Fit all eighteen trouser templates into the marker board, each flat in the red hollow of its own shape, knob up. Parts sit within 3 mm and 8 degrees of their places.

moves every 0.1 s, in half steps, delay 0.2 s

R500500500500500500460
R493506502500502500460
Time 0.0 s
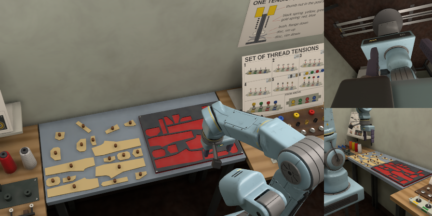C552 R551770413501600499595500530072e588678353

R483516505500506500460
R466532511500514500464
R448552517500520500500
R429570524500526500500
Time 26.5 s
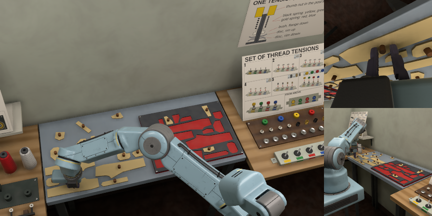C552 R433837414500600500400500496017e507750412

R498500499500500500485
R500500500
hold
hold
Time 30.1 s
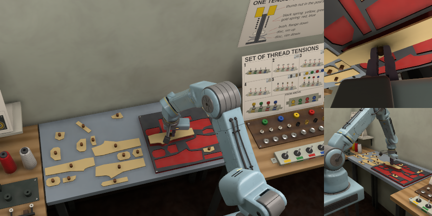C552 R524830473501600499600499503010e555717430

R501518498
R500514500
R500512500
R500512500
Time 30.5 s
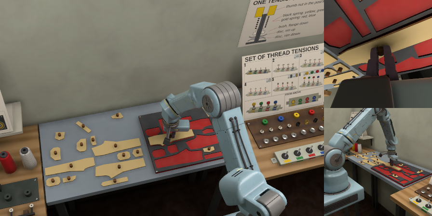C552 R524833473501600500600499504010e555719432

hold
hold
R500500500500500500510
R500500500500500500506
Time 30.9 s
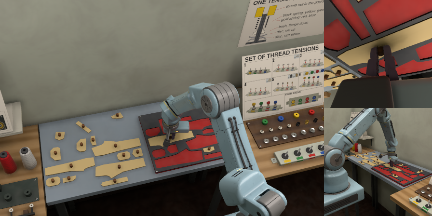C552 R524835473501600499600499504010e554720432

hold
hold
R500498500
R497484500
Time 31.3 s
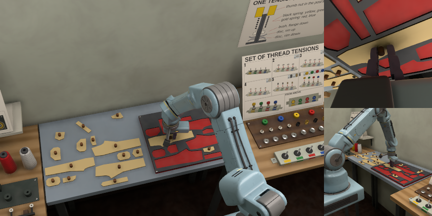C552 R524835473501600499600499504017e554720432

R493470499
R484472497
R474482494500500500505
R449490492
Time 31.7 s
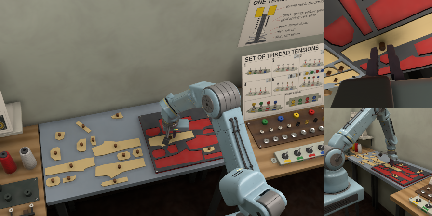C552 R522830472501600500600499504017e554717430

R426492486
R405496484
R393498483
R387502480
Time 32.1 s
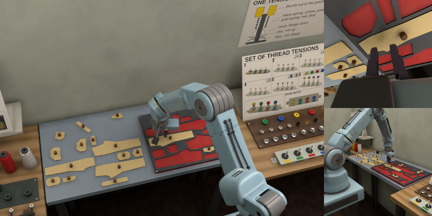C552 R507828470501600500600499504022e546719427

R386502479
R386504479
R391506481
R407512484
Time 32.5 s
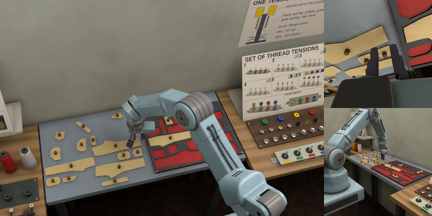C552 R482829465501600500600499504022e531727423

R428514488
R455512492
R477510497
hold
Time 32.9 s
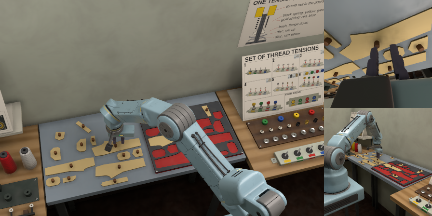C552 R466831462502600500600498504022e521736421

R497502500499498502500
R500500500
R500500500500500500500
R500502500
